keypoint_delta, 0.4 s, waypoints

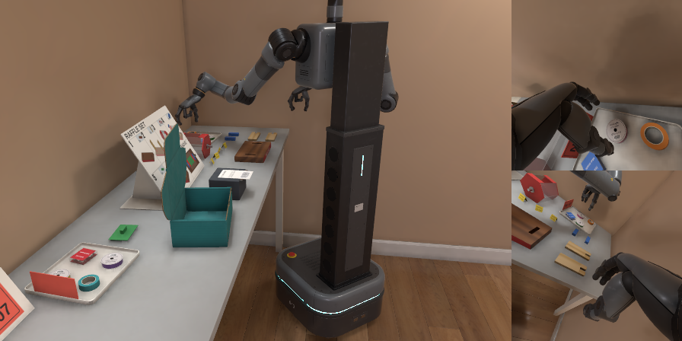R 215 470 2073, 0 100 0, -94 0 35, 50, tips 17 14 124, 27 80 125, 6 80 124, -13 40 67. L -353 516 2029, -1 100 0, 85 1 53, 75, tips 17 -1 124, 28 -92 125, 6 -92 125, -13 -40 66. Base. Camera 622, -1 36 93, 100 2 0

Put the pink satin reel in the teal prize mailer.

R500500500504500499496500502t500500500i500500500m500500500r500499500 L499546502495500496506500502t500494500i500502500m500503500r500500499 B500500500
